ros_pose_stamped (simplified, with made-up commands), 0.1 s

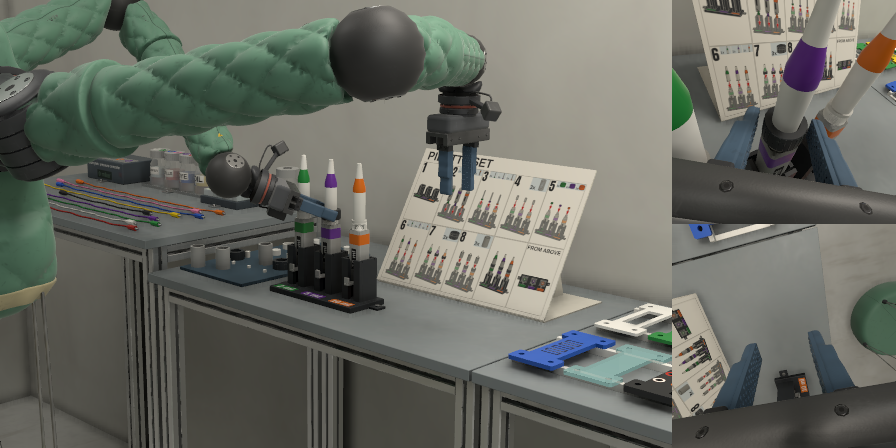R 726 -465 274, 0 0 -100, -100 -7 0, 46. L 752 -100 170, 78 -50 -37, -54 -84 0, 46. Camera -618 -1731 591, 63 75 -20, 76 -65 0
right_pose: {position: {x: 0.7264, y: -0.4647, z: 0.2740}, orientation: {x: -0.733, y: 0.681, z: 0.001, w: 0.001}}
right_gripper: {position: 0.0459}
left_pose: {position: {x: 0.7518, y: -0.1001, z: 0.1697}, orientation: {x: 0.795, y: -0.233, z: 0.538, w: 0.159}}
left_gripper: {position: 0.0464}

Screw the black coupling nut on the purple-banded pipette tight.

right_pose: {position: {x: 0.7263, y: -0.4651, z: 0.2740}, orientation: {x: -0.733, y: 0.680, z: 0.001, w: 0.002}}
left_pose: {position: {x: 0.7523, y: -0.1011, z: 0.1699}, orientation: {x: 0.795, y: -0.233, z: 0.538, w: 0.156}}
left_gripper: {position: 0.0514}
